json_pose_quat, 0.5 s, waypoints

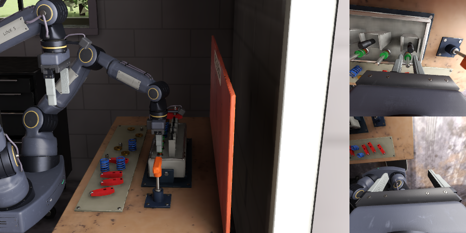R 309 -276 437, 0 0 -100, 0 -100 0, 110. L 554 107 123, 0 0 -100, -1 -100 0, 27. Base. Camera 672 -1367 738, -4 95 -32, 100 4 -1
{"right": {"position": [0.309, -0.276, 0.437], "rotation": [0.000, 1.000, 0.000, -0.001], "gripper": 0.110}, "left": {"position": [0.554, 0.107, 0.123], "rotation": [0.002, -1.000, 0.003, -0.001], "gripper": 0.027}, "base": [0.000, 0.000, 0.000]}

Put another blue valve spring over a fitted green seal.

{"left": {"position": [0.545, 0.109, 0.196], "gripper": 0.047}}
